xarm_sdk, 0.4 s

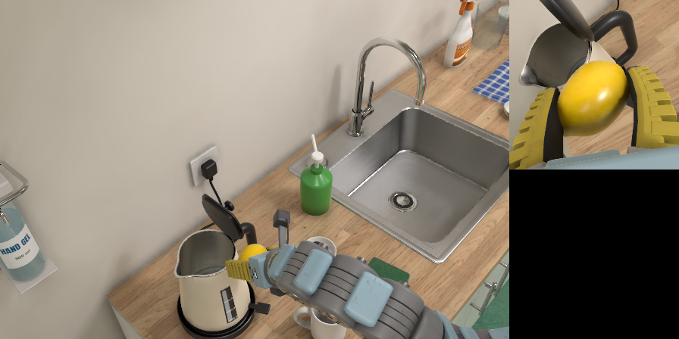R 677 279 1156, 73 -13 -67, -31 -94 -16, 66. Camera 219 664 1976, 54 -48 -69, -70 -71 -5
arm.set_servo_cartesian([677.4, 279.4, 1156.2, -166.2, -46.6, -28.4])
arm.set_gripper_position(611)

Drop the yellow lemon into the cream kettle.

arm.set_servo_cartesian([718.2, 319.0, 1177.2, -161.8, -46.3, -48.6])
arm.set_gripper_position(581)
